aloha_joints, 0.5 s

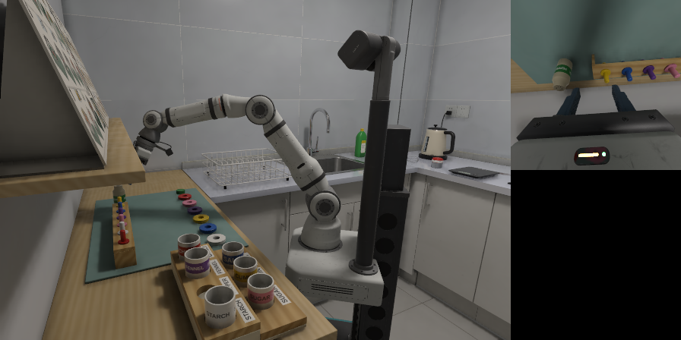R joints -9 29 73 17 53 -37, 735 161 150, 38 30 -88, -62 78 0, 60. Torso joints 340. Base. Camera 84 1053 435, 20 -95 -24, -98 -21 0
[-0.157, 0.514, 1.279, 0.305, 0.926, -0.646, 0.55, 0.340, 0.000, 0.000, 0.000]

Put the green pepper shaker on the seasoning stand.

[-0.044, 0.683, 1.089, 0.371, 0.962, -0.779, 0.55, 0.340, 0.000, 0.000, 0.000]
